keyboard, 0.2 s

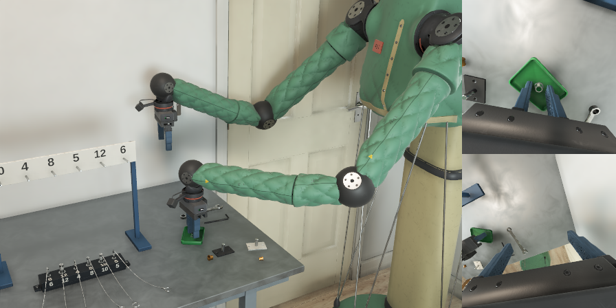R -232 665 1815, 0 100 0, -33 0 94, 110. L -114 880 1543, 0 100 -1, -51 1 86, 28. Camera 901, 0 36 93, 100 -1 0

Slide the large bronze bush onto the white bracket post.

L> d1 r13 s3
